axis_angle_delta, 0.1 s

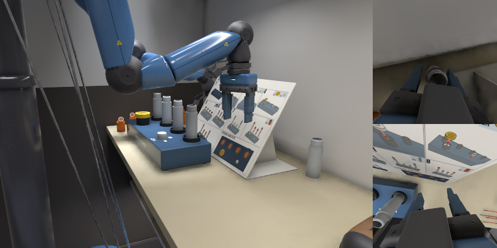R 444 -289 167, 3 -1 -100, 31 -95 2, 60. L 676 86 55, 39 -20 -90, -45 -89 0, 60. Base. Camera -45 -890 330, 46 86 -24, 88 -47 1

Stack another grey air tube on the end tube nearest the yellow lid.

right position: 0.0 0.0 0.0
left position: 0.0 0.0 -0.7; rotation: 0.87 -0.48 -0.06 0.5; gripper: 3.1
base: 0.0 0.0 0.0
